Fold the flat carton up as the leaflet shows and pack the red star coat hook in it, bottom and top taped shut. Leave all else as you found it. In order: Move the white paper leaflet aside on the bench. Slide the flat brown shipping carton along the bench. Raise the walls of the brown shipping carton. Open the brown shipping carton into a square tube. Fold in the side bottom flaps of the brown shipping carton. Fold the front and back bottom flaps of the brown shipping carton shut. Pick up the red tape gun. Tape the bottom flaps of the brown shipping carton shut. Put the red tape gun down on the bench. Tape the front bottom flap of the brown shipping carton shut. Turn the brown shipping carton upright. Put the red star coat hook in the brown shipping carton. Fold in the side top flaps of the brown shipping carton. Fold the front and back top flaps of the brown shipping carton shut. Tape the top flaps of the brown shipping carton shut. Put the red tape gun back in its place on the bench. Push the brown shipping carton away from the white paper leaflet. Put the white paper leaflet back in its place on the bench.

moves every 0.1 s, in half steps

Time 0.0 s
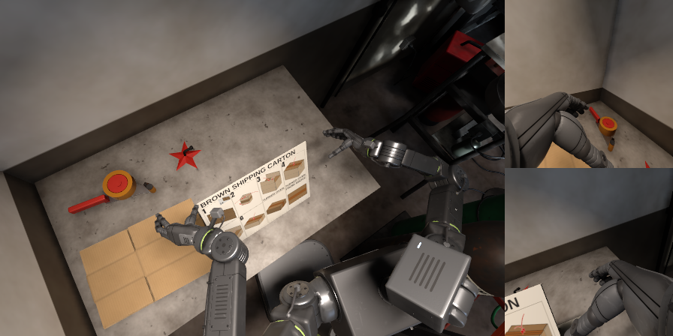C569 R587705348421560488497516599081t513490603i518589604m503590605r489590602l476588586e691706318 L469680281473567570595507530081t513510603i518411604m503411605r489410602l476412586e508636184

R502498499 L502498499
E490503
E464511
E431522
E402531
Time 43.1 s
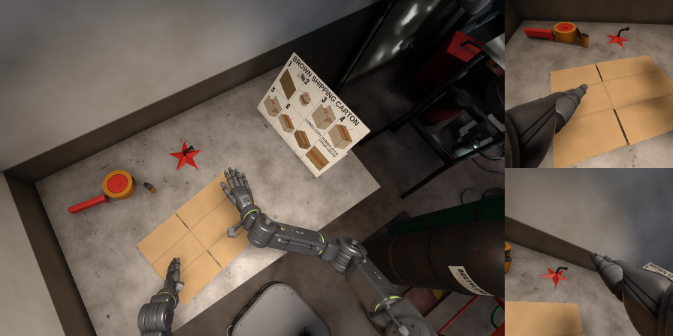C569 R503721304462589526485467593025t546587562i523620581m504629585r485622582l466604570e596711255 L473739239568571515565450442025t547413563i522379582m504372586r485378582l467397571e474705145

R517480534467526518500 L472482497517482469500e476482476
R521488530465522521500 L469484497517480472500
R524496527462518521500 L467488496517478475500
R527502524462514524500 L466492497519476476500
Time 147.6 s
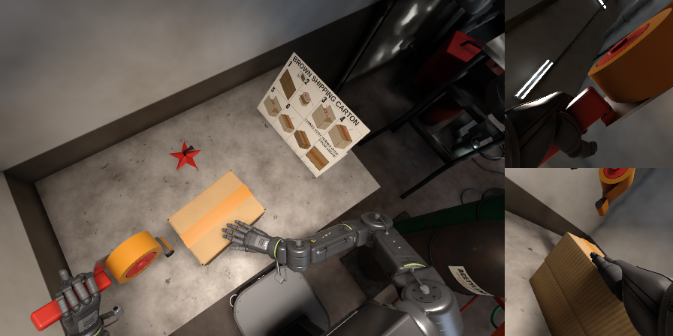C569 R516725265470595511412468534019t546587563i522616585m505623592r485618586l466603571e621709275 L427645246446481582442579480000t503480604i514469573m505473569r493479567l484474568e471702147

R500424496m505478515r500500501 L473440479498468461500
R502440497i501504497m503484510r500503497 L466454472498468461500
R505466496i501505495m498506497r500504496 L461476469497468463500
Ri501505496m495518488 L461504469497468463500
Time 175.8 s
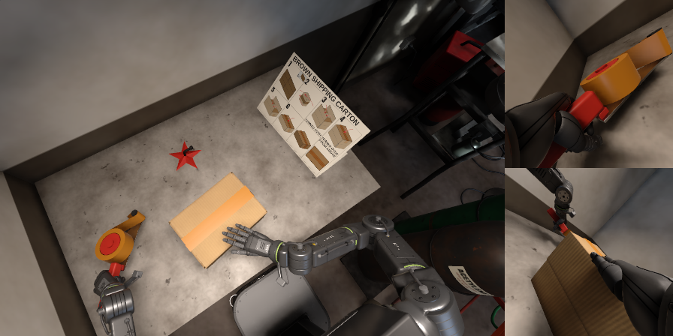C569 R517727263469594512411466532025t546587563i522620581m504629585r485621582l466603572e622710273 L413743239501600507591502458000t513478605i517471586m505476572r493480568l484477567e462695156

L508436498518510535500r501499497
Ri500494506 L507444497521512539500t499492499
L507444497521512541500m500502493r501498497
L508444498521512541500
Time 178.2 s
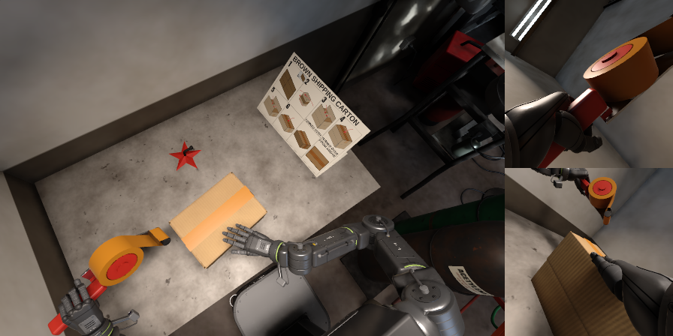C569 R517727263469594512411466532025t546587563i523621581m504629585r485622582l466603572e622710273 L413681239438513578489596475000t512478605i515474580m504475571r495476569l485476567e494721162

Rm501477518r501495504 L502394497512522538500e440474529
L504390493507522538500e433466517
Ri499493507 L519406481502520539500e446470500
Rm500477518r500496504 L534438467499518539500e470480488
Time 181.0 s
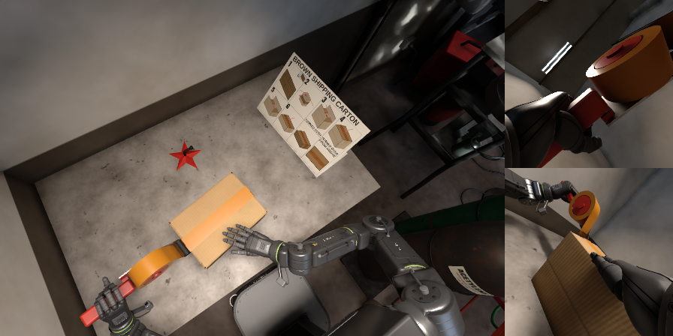C569 R517727263469594513411466532025t546587563i522620581m503629585r485621582l466603572e622710273 L424697238447479582464593500000t511479605i515474579m504475571r495476569l485475568e504725172

Rm501477518r501496505 L505498508523498479500t502490499r501500497
Rm501476518 L505496508e510504504
Rm502477518 L506496506508498491500t504489499r501499497e507504500
Rr501497503
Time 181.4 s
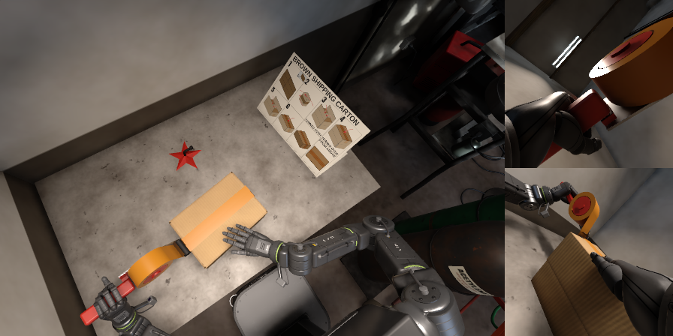C569 R517727263468594513412466532025t546587563i522620581m503629586r485621582l466603572e622710273 L424697238446476581470595508000t510480605i515475579m504476571r495475570l485473569e504725172

hold
Rr501497503
hold
Ri501494507m502477518
L507494507
Ri501495506 L507488507
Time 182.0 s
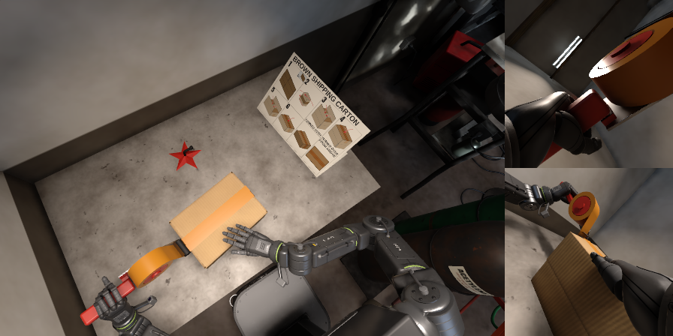C569 R517727263468594513412466532025t546587563i522620582m503629586r485621582l466603572e622710273 L424697238446475580470595509000t510480605i515475579m504476571r495474570l485473569e504725171

Ri501494506r502497503 L507478504501498498500e499500490
Ri501493507 L509462501497498508500e485496474
Rm502477517 L511446497492498516500e478492467
Ri501495506r501497504 L512436500488500519500e476492471
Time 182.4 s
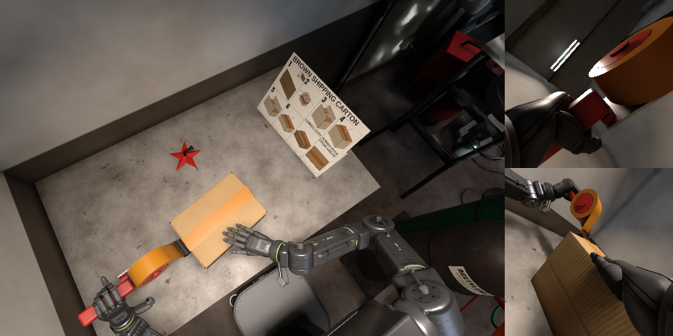C569 R517727263468594512412466532025t546587563i523620582m504629586r486621582l466603572e622710273 L425692238447475581464593506000t512479605i515475579m505476571r495474570l485473569e502724168

Ri500495505 L510434504487500518500e475490473
Ri500494506m501477518r500497504 L510434506485500517500e470490472
Ri500494506 L509430508485500517500r501499497
Ri500495505m501476518r499498503 L511424509485500517500
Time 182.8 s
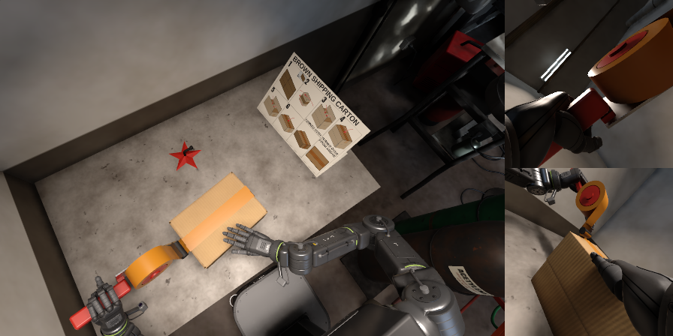C569 R517727263468594512412466532025t546587563i523620582m504629585r486622582l466603572e622710273 L426682239450476583455589499000t512479605i515474579m505476571r495474570l485473569e497722163

Rr500497504 L513420510485500517500
Ri499495504m500476518r500496504 L514418511483500516500
Rr500494505 L516416512484500514500
Ri499495504m500476518r500497502 L517410515486500515500
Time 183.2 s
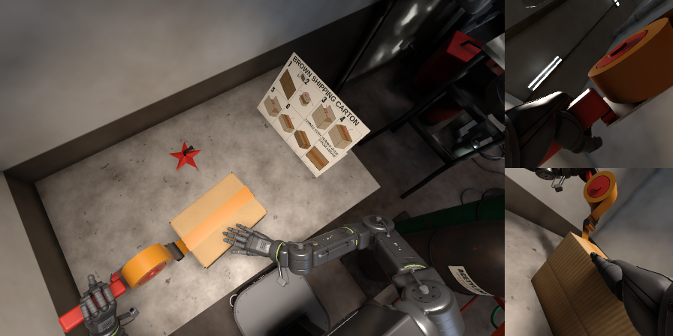C569 R517727263468594512412466532024t546587563i523620582m504628586r486621583l466603572e622710273 L428668241452479585445583489000t512479605i515474579m505475571r496474570l486473569e489718157

Ri500496503m501476518 L517406515486500515500
Ri500496503r500498501 L518404516485500517500
Ri500496502m501477518r500498501 L518420513487500513500
Rr500498500 L511448509
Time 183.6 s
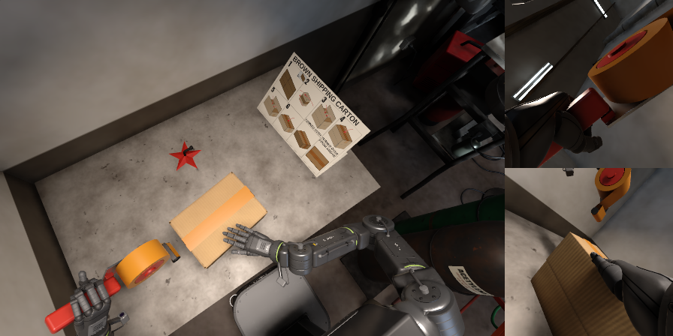C569 R517727263468594513412466532024t546587563i522620582m504628586r485621583l466603572e622710273 L431653243454482587437575482000t512479605i515474579m505475571r496474570l486473569e478710151

Ri500497501 L507476504496500502500
Ri500496503m501477518
Ri500496503m501477519r500496502 L502496501
Rr500497502
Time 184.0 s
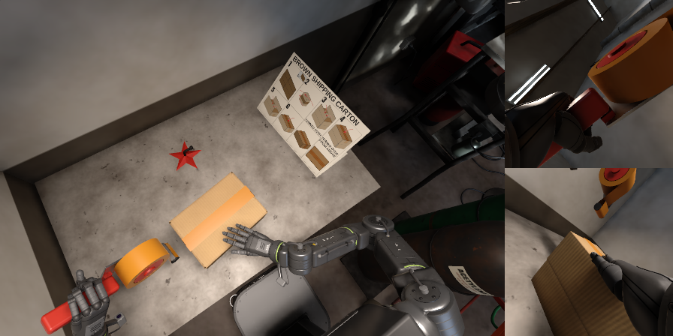C569 R517728263469594512411466532025t546587563i522620580m504630585r485621580l466603572e622710273 L432650244454483587435574481000t512479605i515474579m505475571r496474570l486473569e476708150

R504518500i500496504r500498502 L500496500502500497500
R504508500r500497503 L485490498503492488500
R503498499 L467482496504482474500
R503486499i500496505r500497504 L449480492504474467500
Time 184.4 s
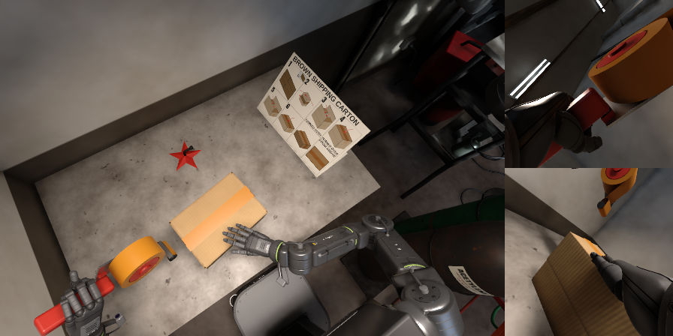C569 R517727263470595512411468532024t546587563i523619582m504628587r485619582l466603572e622710274 L428648243449485585442578478000t512479605i515474579m505475571r496474570l486473569e475707150

R503474499r500499502 L441486489504468463500
R503448499i500498503m501477517r500499502 L437500487504466463500
R504422500i500501500m500482512r500501500 L439514488505466461500
R504428500i500502499m499489507 L448532489504466463500
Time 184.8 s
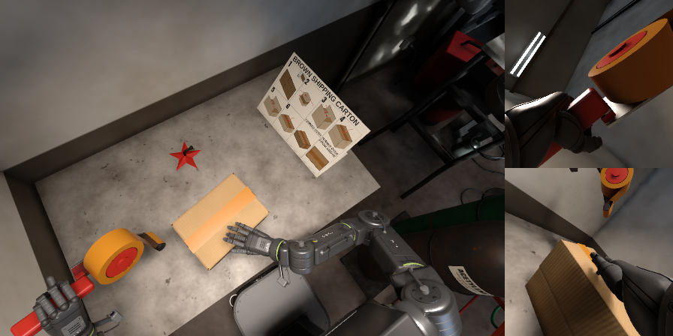C569 R517718263473596510410471533012t546587563i522617585m505607603r485619584l466603572e618709276 L416649241432496573464589471000t512479605i515474579m505475571r496474570l485473569e474706149

Ri500503498m499507495 L459546494504466463500
Ri500503497m499519486r500502499 L473560495503464462500
Rm499519485 L485568498503464462500
Rr500501499 L496574500500466462500
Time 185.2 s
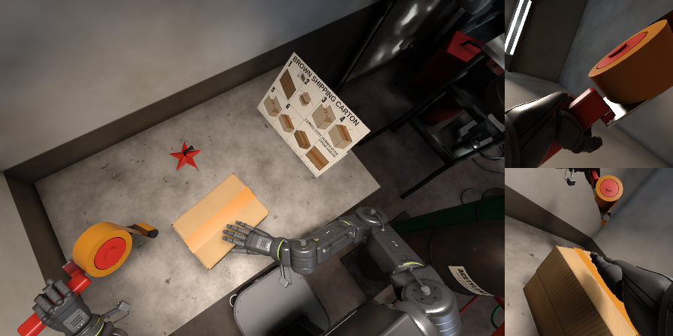C569 R518714263474596510410472533023t546587563i523620582m504625590r485622582l466603572e615707278 L411660240420510559489594468000t512479605i515474579m505475571r496474570l485474569e478710151

Rm500506494 L502574501500466462500e537532523
L503576502498466461500e535530527
L503576502498466461500e536530534
L503578502497468463500e537528539
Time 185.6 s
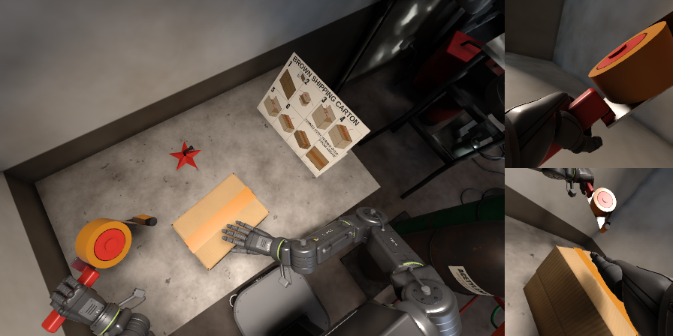C569 R518714263474596510410472533025t546587563i523620581m504629586r485621582l466603572e615707278 L410674240414528542515593467000t512479605i515474579m505475571r496474570l485474569e485715155

L505580503495468462500e536528544
L505582503494470461500e535524545
L505582503495470459500e532522548
L503582502495470459500e529518551
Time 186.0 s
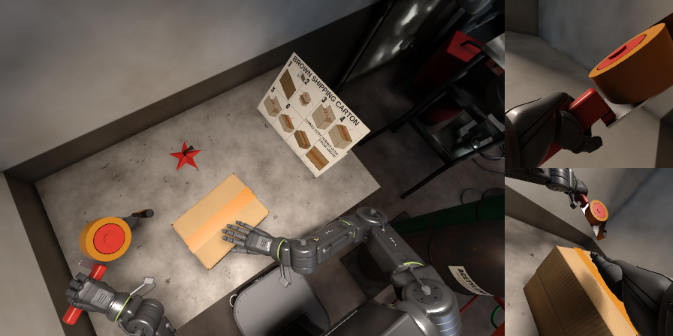C569 R518714263474596510410472533025t546587563i523620581m504629586r485621582l466603572e615707278 L410689240416548526540586468000t512479605i515474579m505475571r496474570l485474569e491720162

L502584504495472459500e527516552
L501584503495474459500e524514553
L501586503494476456500e522510551
L502588501494476456500e518508551
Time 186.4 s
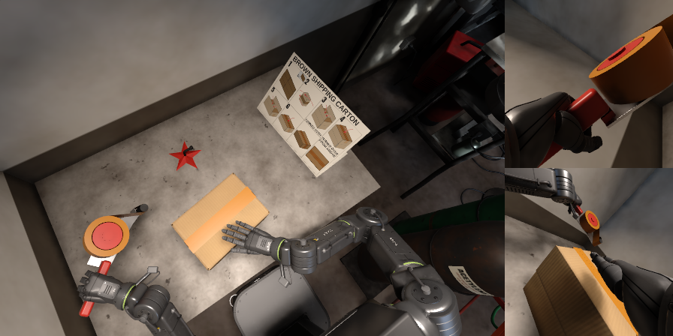C569 R518714263474596510410472533025t546587563i523620581m504629586r485621582l466603572e615707278 L410704240427567511563573473000t512478605i515474579m505475571r496474570l485474569e495722170

L502590501495478455500e514504549
L499590502497478456500e511502547
L499590502498480454500e506498544
L499592502498482454500e494494536
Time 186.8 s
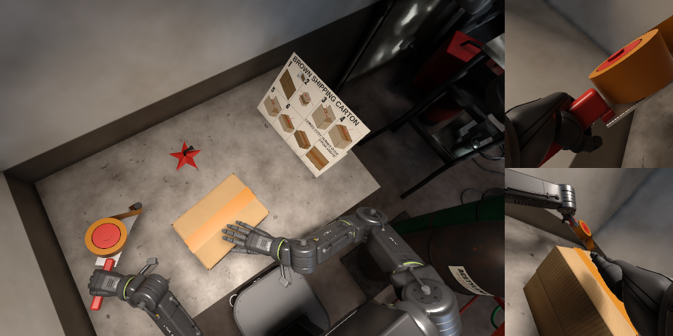C569 R518714263474596510410472533025t546587563i523620581m504629586r485621582l466603572e615707278 L410721240446584501582553480000t513478605i515474579m505475571r496474570l485474568e497722178

L500594500501482453500e484490525
L498594499502482454500e481488523
L497592498502482454500
L497594498505484454500
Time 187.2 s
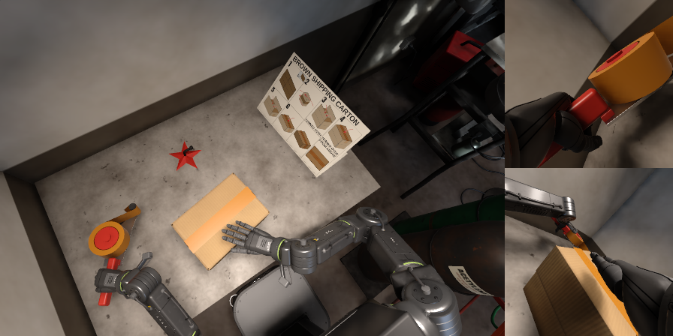C569 R518714263474596510410472533025t546587563i523620581m504629586r485621582l466603572e615707278 L410738240470595496595530489000t513478605i515474579m505475571r496474570l484475568e494721182

L497590501506484457500
L498566499506488468500r501499497
R504498498
hold
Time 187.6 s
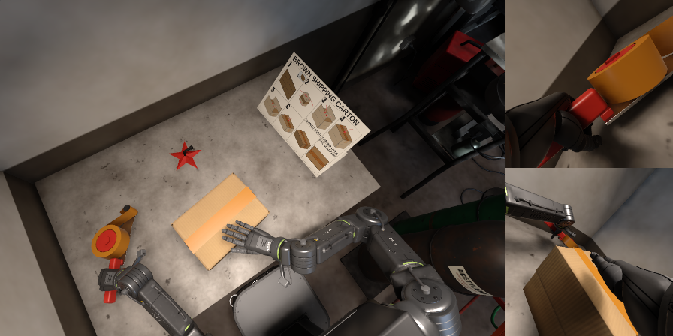C569 R518714263474596510410472533025t546587563i523620581m504629586r485621582l466603572e615707278 L410749240487599495599513496000t513477605i515474580m505475571r496474570l484475568e492719188

Lt501491499i499502497
hold
hold
hold
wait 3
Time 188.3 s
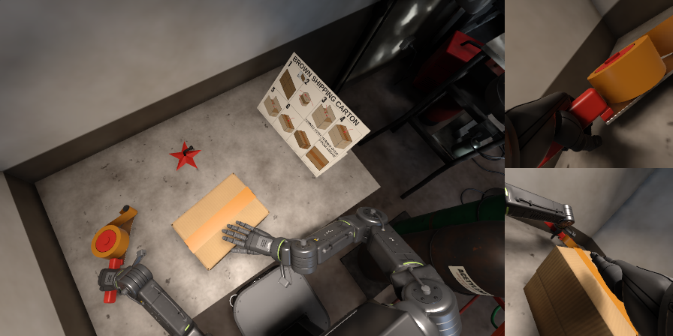C569 R518714263474596510410472533025t546587563i523620581m504629586r485621582l466603572e615707278 L410749240487599496599513495000t513477606i515473579m505475571r496474570l484475568e492719188

L501508498507508504500
L499522502510514511500
L499532502512520515500
L500534504512522515500
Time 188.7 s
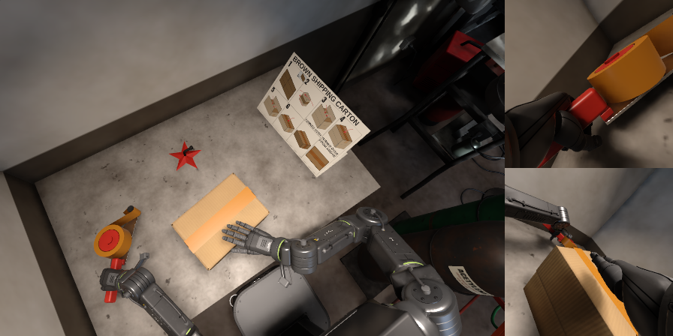C569 R518714263474596510410472533025t546587563i523620581m504629586r485621582l466603572e615707278 L409753241482598500598518488000t513477606i515473579m505475571r496474570l484475568e493720185

L502538501510516511500i499502497
L502538501i499502496
L503530499
L503520499i498502495
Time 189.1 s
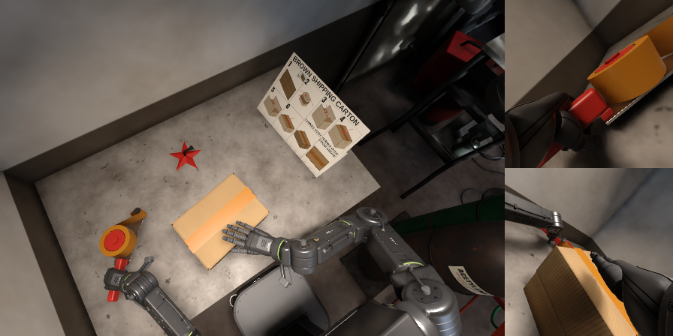C569 R518714263474596510410472533025t546587563i523620581m504629586r485621582l466603572e615707278 L409760241479598503596521483000t513477606i515473579m505475571r496474570l484475568e495721182

hold
L503502499504500500500
L503496499
L503494499505500503500
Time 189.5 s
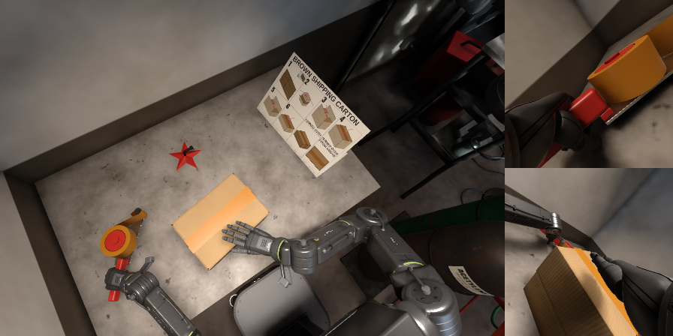C569 R518714263474596510410472533025t546587563i523620581m504629586r485621582l466603572e615707278 L409761241479598504596522484000t513477606i514473578m505475571r496474570l484475568e495721182

hold
hold
hold
L501498498500500500500t501496499i499501498m500502497r500500498l501502497
Lt501500500i500501500m500501500r500499500l500501500
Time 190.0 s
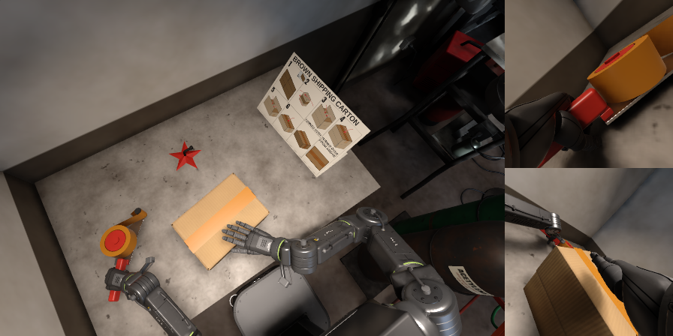C569 R518714263474596510410472533025t546587563i523620581m504629586r485621582l466603572e615707278 L409761241478597504596523484000t513477606i514473578m505475571r496474570l484475568e495721182

Lt500501500i500499500m500499500l500499500
Lt500502500i501499501m500499500r500498500l500499500
Lt499502500i501498501m500498500r499498500l500499500
Lt499503500i501497503m500497503r498497502l500497502
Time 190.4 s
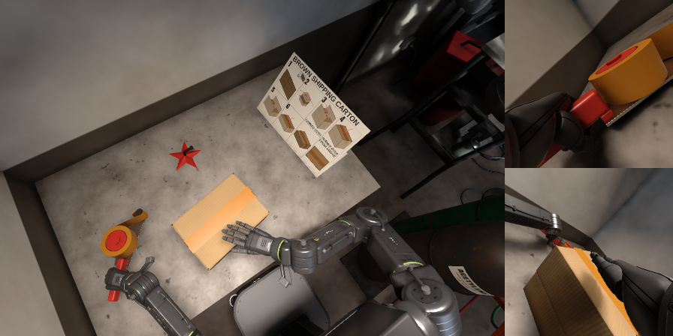C569 R518714263474596510410472533025t546587563i523620581m504629586r485621582l466603572e615707278 L409761241478597503596522483000t513480606i515471580m505473573r495472572l482474571e495721182

Lt500508499i504484517m500483519r494482520l499480517
Lt500512499i505462524m499466527r494463528l497461521
Lt500515499i503457521m499447525r496446523l494448513
Li501469509m499448512r499468511l495463503
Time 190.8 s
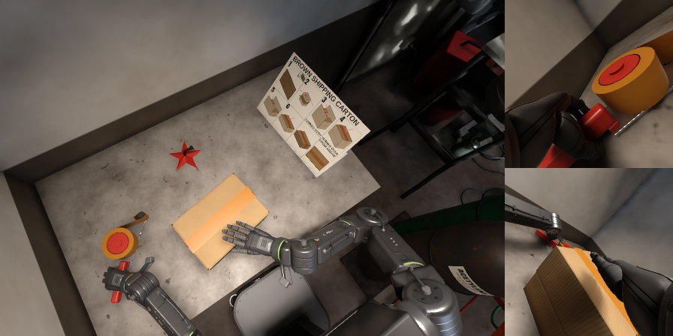C569 R518714263474596510410472533025t546587563i523620581m504629586r485621582l466603572e615707278 L409761241478597504596523484026t513488605i520447601m504451597r488448597l479448591e495721182

Li498486501m499478504r501486502l499484498
Li498497500m500501501l501500500
L503494499m500511501l501502501
L503482499i499500500
